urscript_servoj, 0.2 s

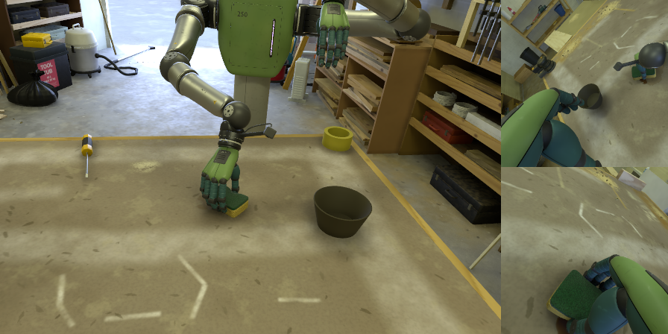R joints 69 4 -76 49 32 -66 79, 744 -20 19, 6 13 -99, 92 -40 1, 51, tips 15 9 125, 21 76 126, 4 74 126, -13 71 122, -28 71 109. L joints 101 53 -69 120 76 -97 63, 484 195 339, 0 0 -100, -100 0 0, 96, tips 15 12 123, 21 -106 124, 4 -106 125, -13 -107 122, -28 -104 102. Camera 1507 40 585, -86 -1 -51, -5 100 7
servoj([1.2112, 0.0716, -1.3288, 0.8638, 0.5634, -1.1587, 1.3704]) # right
rq_move(119) # right
set_thumb([0.015, 0.009, 0.125]) # right
set_index([0.021, 0.076, 0.126]) # right
set_middle([0.004, 0.074, 0.126]) # right
set_ring([-0.013, 0.071, 0.122]) # right
set_little([-0.028, 0.071, 0.109]) # right
servoj([1.7543, 0.9321, -1.2122, 2.1031, 1.3277, -1.6876, 1.1075]) # left
rq_move(0) # left
set_thumb([0.015, 0.012, 0.123]) # left
set_index([0.021, -0.106, 0.124]) # left
set_middle([0.004, -0.106, 0.125]) # left
set_ring([-0.013, -0.107, 0.122]) # left
set_little([-0.028, -0.104, 0.102]) # left

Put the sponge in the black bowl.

servoj([1.1806, 0.1115, -1.3366, 1.0197, 0.5272, -1.2425, 1.4498]) # right
rq_move(160) # right
set_thumb([0.015, 0.014, 0.125]) # right
set_index([0.021, 0.074, 0.126]) # right
set_middle([0.004, 0.073, 0.125]) # right
set_ring([-0.013, 0.069, 0.121]) # right
